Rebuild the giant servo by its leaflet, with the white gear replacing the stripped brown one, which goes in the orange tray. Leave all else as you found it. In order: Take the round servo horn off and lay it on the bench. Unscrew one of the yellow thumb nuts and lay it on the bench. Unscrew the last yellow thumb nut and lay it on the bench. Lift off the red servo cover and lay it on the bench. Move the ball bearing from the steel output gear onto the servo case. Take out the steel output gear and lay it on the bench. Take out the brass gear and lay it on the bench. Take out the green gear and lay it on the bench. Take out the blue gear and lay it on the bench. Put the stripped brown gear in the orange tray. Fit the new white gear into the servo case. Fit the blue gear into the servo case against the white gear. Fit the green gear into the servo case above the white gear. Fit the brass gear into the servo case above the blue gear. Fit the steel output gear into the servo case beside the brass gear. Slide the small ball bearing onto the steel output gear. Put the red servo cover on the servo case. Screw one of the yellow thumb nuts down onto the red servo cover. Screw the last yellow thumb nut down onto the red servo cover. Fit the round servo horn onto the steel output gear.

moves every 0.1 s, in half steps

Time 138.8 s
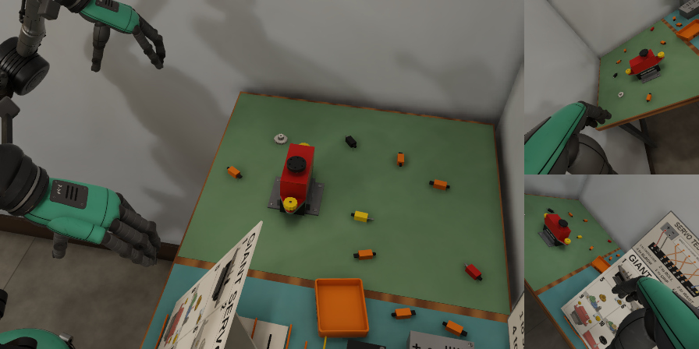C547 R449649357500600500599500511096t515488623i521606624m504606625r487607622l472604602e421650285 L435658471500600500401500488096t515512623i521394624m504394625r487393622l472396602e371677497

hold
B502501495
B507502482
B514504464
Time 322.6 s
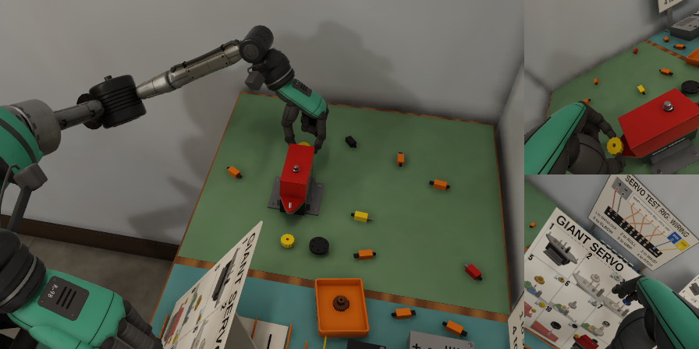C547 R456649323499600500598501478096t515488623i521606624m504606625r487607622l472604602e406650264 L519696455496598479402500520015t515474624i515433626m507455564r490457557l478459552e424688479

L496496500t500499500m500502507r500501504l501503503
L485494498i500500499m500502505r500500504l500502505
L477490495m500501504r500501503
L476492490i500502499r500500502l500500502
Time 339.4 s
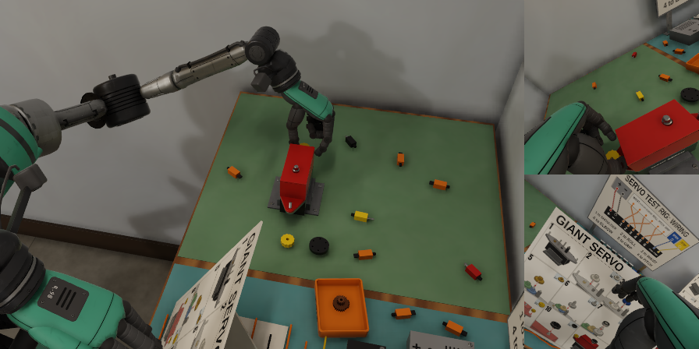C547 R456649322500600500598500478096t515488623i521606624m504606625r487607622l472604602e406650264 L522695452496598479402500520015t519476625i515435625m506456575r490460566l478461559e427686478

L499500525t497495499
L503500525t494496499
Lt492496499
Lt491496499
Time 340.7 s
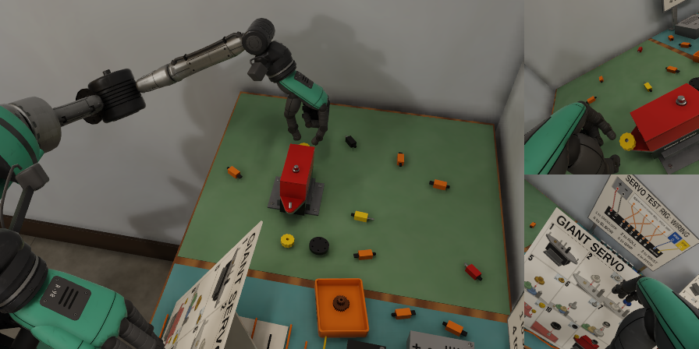C547 R457649323499600500598501478096t515488623i521606624m504606625r487607622l472604602e406650264 L519695460496598479402500519010t508470624i515434625m506456575r490460566l478461559e422685482

L474496484t507503501
L499498478
L506500471
L498500466i501506499
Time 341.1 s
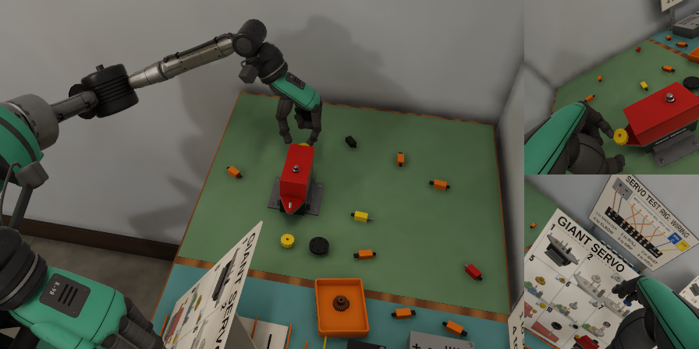C547 R457649323499600500598501478096t515488623i521606624m504606625r487607622l472604602e406650264 L517695458497598480402500518015t515473624i514430626m506457575r490460566l478461559e420684483

L486498466
L487498468i502510499
L505498473i503514498
L524498480i502514498
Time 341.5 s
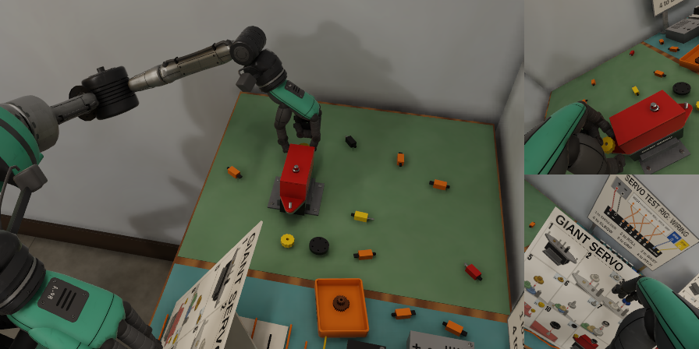C547 R456649322499600500598501478096t515488623i521606624m504606625r487607622l472604602e406649263 L516695452496598480402500519015t515473624i515429626m506457574r490460566l478461559e421685482

L537500493i500505499
L534500502i499497501
L516500512i499495501
L500498519
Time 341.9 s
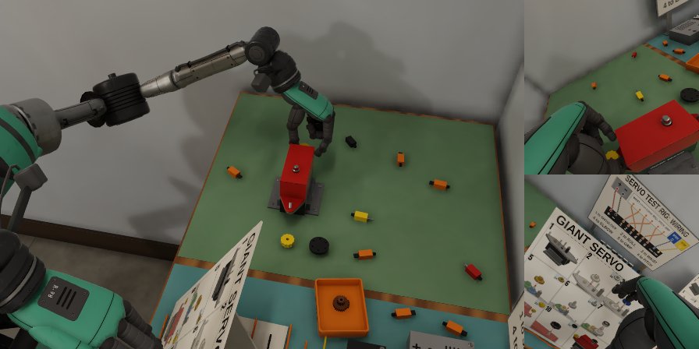C547 R456649322499600500598500478096t515488623i521606624m504606625r487607622l472604602e406649264 L522695451496598479402500520016t517477625i515436625m506456575r490460566l478461559e426685478

L499500525t497495499
L503500525i500499500
Lt492495499
hold
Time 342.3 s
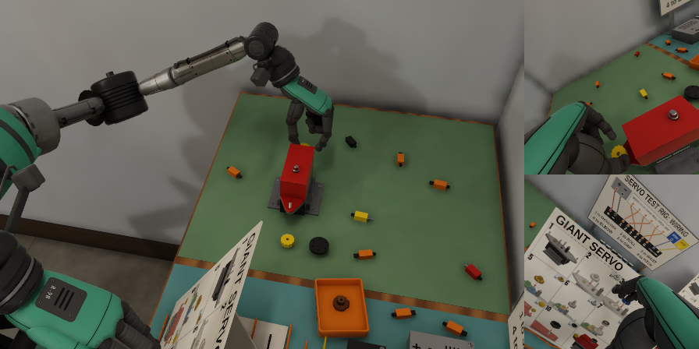C547 R456649322500600500598500478096t515488623i521606624m504606625r487607622l472604602e406649264 L522694454496598479402500519016t522476625i515434625m506456575r490460566l478461559e426685479

L503506507t490494498
Lt490495498
L504508505t490496499
L514508511t490496499
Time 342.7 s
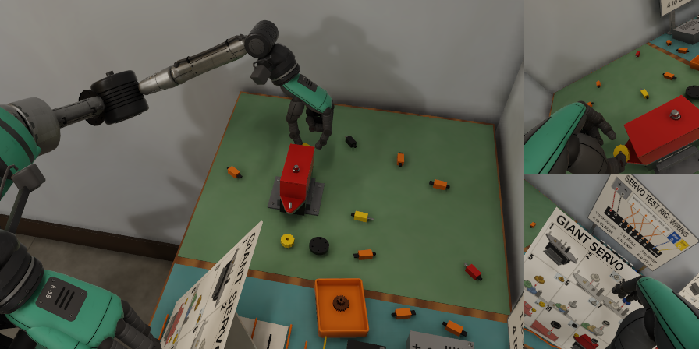C547 R456649322500600500598500478096t515488623i521606624m504606625r487607622l472604602e406650264 L522694455496598479402500519013t517473624i516434625m506456575r490460566l478461559e426685478

L516510517t491496499
L497510524
L474510526
L457506516t498497499
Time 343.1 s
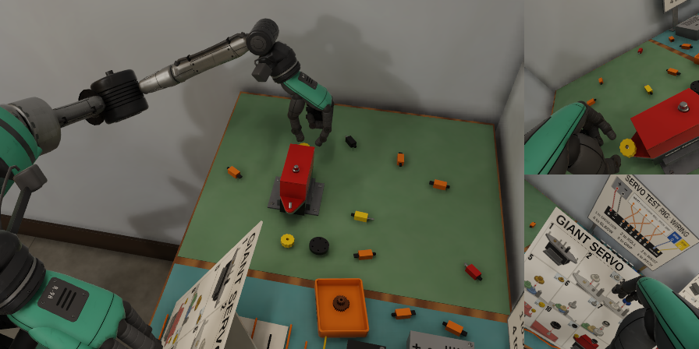C547 R456649322499600500598501478096t515488623i521606624m504606625r487607622l472604602e406650264 L522695458496598479402500519011t509471624i516434625m506456575r490460566l478461559e425684480

L454498498t505502501
L477496484t506503501
L499498476t505503501i500501500
L505500470
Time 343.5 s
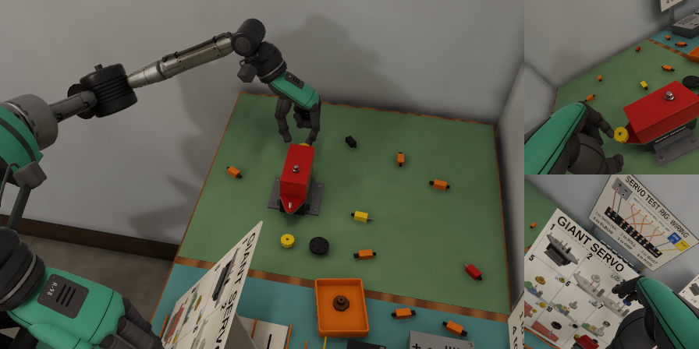C547 R456649323500600500598500478096t515488623i521606624m504606625r487607622l472604602e406649264 L516695459497598480402501519014t513472624i514430626m506456575r490460566l478461559e420684484

L498500466i501505499
L486498466
L486498470i502510498
L504498474i502513498
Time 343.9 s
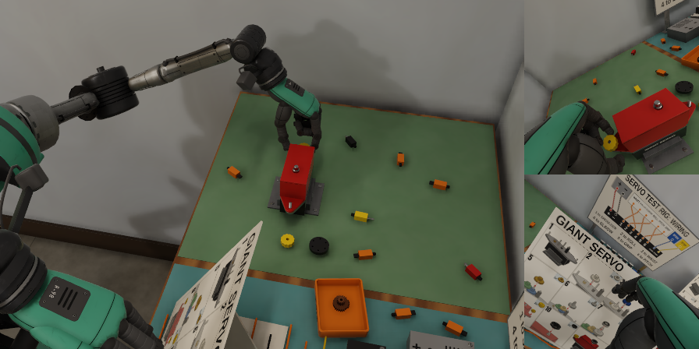C547 R456649322499600500598501478096t515488623i521606624m504606625r487607622l472604602e406649263 L516695452497598480402501519016t515473624i514427626m506456575r490460566l478461559e420685483

L526500481i502513498
L539500491i500505499
L534500502i499498501
L515498514i499495501
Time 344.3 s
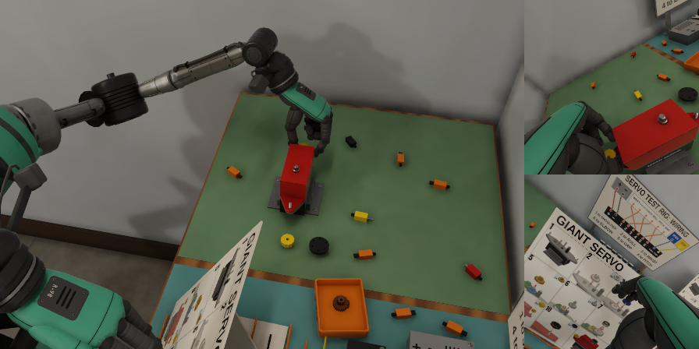C547 R456649323499600500598500478096t515488623i521606624m504606625r487607622l472604602e406649264 L521695451496598479402500520013t516475625i516437625m506457574r490460566l478461559e426686478

L501498522
L500500526
L503500525t495496499
L505500519t492496499
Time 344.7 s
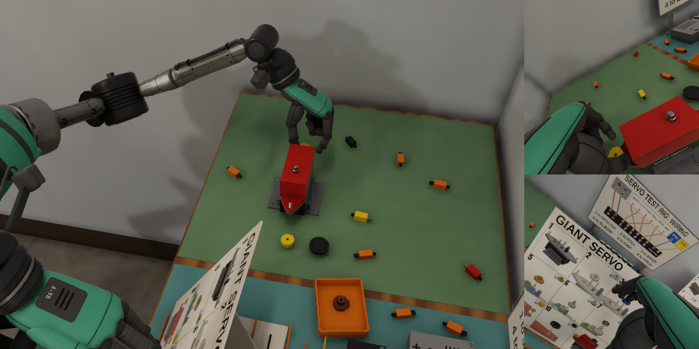C547 R456649322500600500598500478096t515488623i521606624m504606625r487607622l472604602e406649263 L522695453496598479402500520016t523476625i515434625m506456575r490460566l478461559e426685478

Lt491495499
Lt490495499
Lt489496499
L499508502502496501500t488499499i500497500
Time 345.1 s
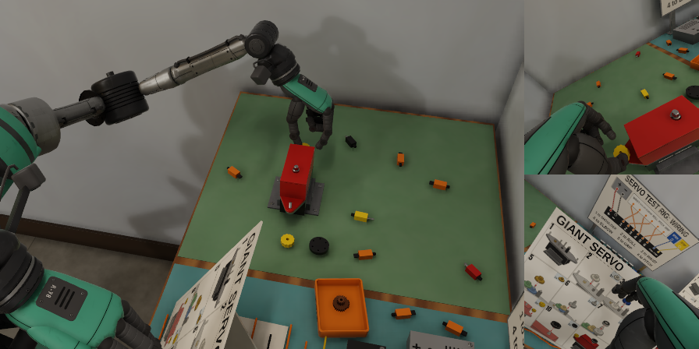C547 R456649322500600500598500478096t515488623i521606624m504606625r487607622l472604602e406650264 L522694455496598479402500519014t520474624i515434625m506456575r490460566l478461559e426685478

L488508500502484501500t488500499
L482508498502472501500
L486508501500468500500t491504499
L492508502500470500500t494507500e477494519
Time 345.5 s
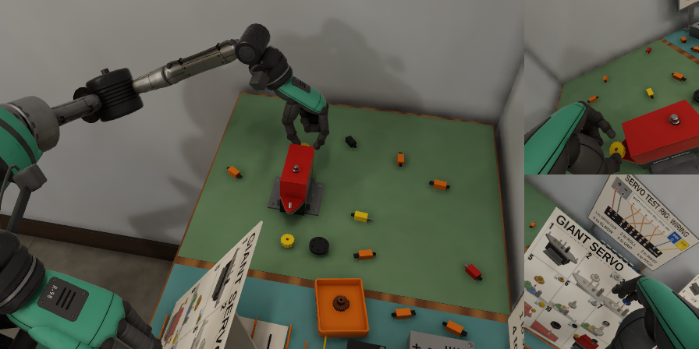C547 R456649322499600500598501478096t515488623i521606624m504606625r487607622l472604602e406650264 L520694454499598479400500503012t509471623i515431625m506456575r490460566l478461559e422685481

L497504501501482498500t498506501
Lt505503501
Lt507501501
hold
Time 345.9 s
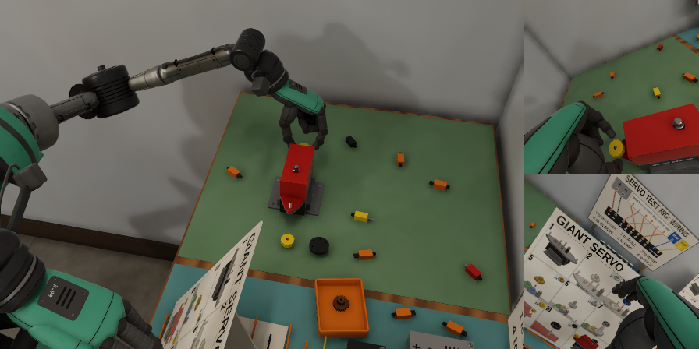C547 R456649323500600500598500478096t515488623i521606624m504606625r487607622l472604602e406650264 L519695454501598480400500495018t512477624i515431625m506456575r490460566l478461559e420684483

Lt504499500
L500504500t502499500
L500508500t501497500i500503500
Lt500496500i500504500
